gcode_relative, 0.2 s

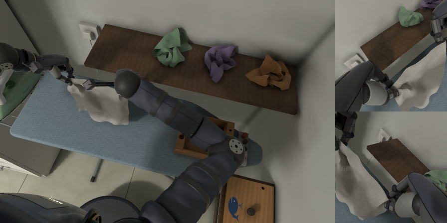R 519 -44 1149, -4 10 -99, 94 33 -1, 0, tips 16 41 125, 26 49 125, 7 49 126, -10 43 56, -22 42 51. L 519 150 1148, -8 -27 -96, -95 31 0, 0, tips 17 -41 125, 18 -52 126, 6 -44 123, -10 -43 56, -22 -41 51. Base. Camera 120 -253 1833, 47 5 -88, 22 -97 7

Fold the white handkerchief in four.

T1 G91 G1 X4.5 Y-1.7 Z-9.1 A0.2 B0.0 C-0.3 S0.5
T2 G91 G1 X4.7 Y3.4 Z-10.5 A-6.7 B2.6 C1.6 S0.3
